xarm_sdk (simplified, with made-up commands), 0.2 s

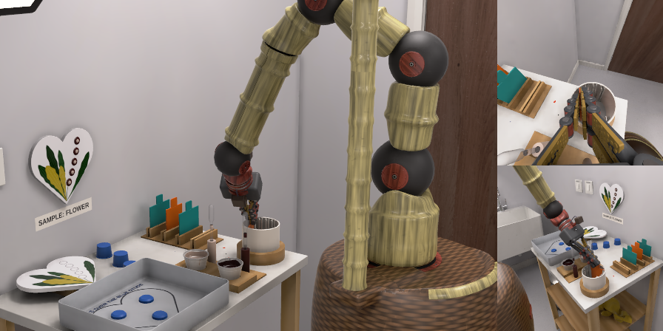R 497 28 116, 44 -54 -72, -77 -64 1, 2. Camera -980 1202 785, 75 -60 -28, -62 -79 0
arm.set_servo_cartesian([497.0, 27.9, 115.8, 179.5, -43.9, -50.0])
arm.set_gripper_position(13)

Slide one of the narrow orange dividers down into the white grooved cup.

arm.set_servo_cartesian([496.4, 28.1, 114.9, 179.9, -43.3, -50.3])
arm.set_gripper_position(77)
